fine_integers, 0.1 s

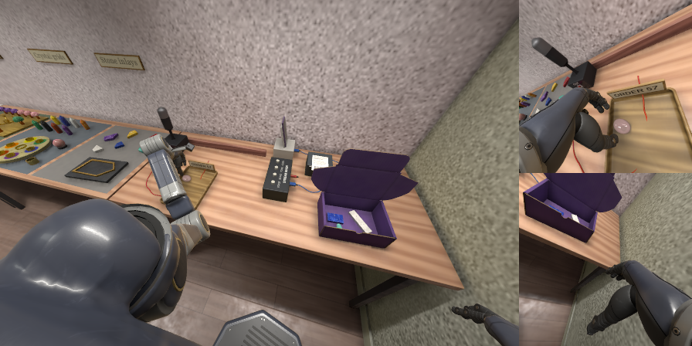R 324 -321 131, 0 0 -100, 100 0 0, 96, tips 15 -12 123, 21 106 124, 4 106 125, -13 107 122, -28 104 102. L 434 649 81, 1 1 -100, -73 -68 -1, 52, tips 15 -13 124, 24 -80 126, 6 -81 125, -10 -40 66, -21 -39 59. Base. Head 30 44. Camera 103 42 627, 62 36 -70, 50 -87 0
32361,-32104,13085,-22211,-22193,26,9600,1492,-1202,12307,2112,10563,12425,394,10631,12533,-1255,10666,12163,-2816,10434,10224,43416,64872,8110,-28664,12505,-16,5200,1513,-1329,12448,2375,-8009,12554,646,-8051,12549,-1005,-4029,6579,-2105,-3917,5947,0,0,0,5241,7719

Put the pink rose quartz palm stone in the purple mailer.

32368,-32110,13084,-22213,-22196,9,9600,1492,-1200,12307,2112,10562,12425,393,10631,12533,-1256,10666,12164,-2816,10434,10224,43436,64894,8409,-27544,14688,-105,5186,1520,-1336,12450,2373,-8080,12541,641,-7996,12548,-1012,-4037,6593,-2106,-3910,5947,-13,-11,2,5238,7720
